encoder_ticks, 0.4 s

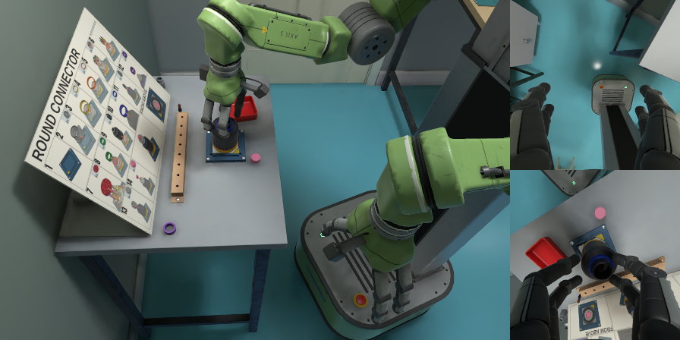R joints 3 -8 37 84 118 147 71, 466 -228 102, 1 -5 -100, 70 71 -3, 46, tips 18 -29 146, 18 33 147, -18 30 147, -18 -28 146. L joints 1 -42 85 71 118 150 -153, 403 201 176, 0 0 -100, 0 -100 0, 126, tips 18 74 147, 18 -74 147, -18 -74 147, -18 74 147. Torso joints 756. Base. Camera 667 343 749, -26 -52 -81, -92 40 4
2078,1952,2473,3006,3385,3721,2860,46,18,-29,146,18,33,147,-18,30,147,-18,-28,146,2055,1572,3012,2853,3390,3758,311,126,18,74,147,18,-74,147,-18,-74,147,-18,74,147,756,0,0,2048

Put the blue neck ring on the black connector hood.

2083,1938,2523,2985,3355,3763,2787,49,18,-30,146,18,35,148,-18,29,146,-18,-29,146,2056,1570,3014,2854,3390,3759,310,126,18,74,147,18,-74,147,-18,-74,147,-18,74,147,756,0,0,2048
